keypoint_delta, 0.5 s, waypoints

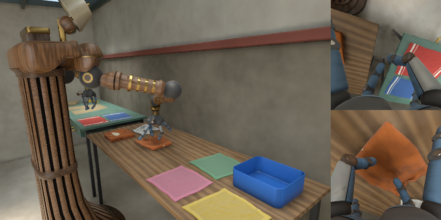R -95 570 1632, -3 100 4, -59 -5 80, 72, tips 0 -47 179, 142 0 161, 0 45 179, -146 0 157. L -737 410 2067, 1 100 0, -99 1 -11, 16, tips 0 18 179, 146 0 157, 0 -18 179, -146 0 158. Base. Camera 649, -1 22 98, 100 4 0

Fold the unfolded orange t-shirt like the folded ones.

R524501467482500526507497491t500508500i504500497m500493500r501500499 L500500500504500500495500499t500500500i500500500m500500500r500500500 B500500500
